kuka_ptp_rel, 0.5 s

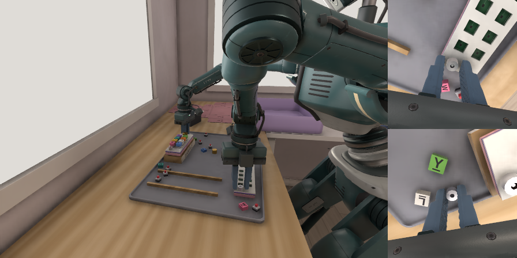R joints 91 45 -115 78 -83 66 -128, 527 -309 20, -1 1 -100, 36 93 0, 15. L joints 107 23 -130 127 -97 55 -163, 307 96 42, 0 1 -100, -99 -11 0, 22. Torso joints 337. Base. Camera 376 629 390, 11 -94 -33, -99 -12 0

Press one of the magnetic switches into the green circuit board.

R: PTP_REL {A1 5.76, A2 9.70, A3 -0.83, A4 23.96, A5 -6.65, A6 2.80, A7 -5.80}
R: GRIP(9.4)
L: PTP_REL {A1 0.45, A2 9.30, A3 -0.07, A4 7.47, A5 -3.59, A6 3.64, A7 23.43}
L: GRIP(23.6)
SET_torso({t1 -1.0})
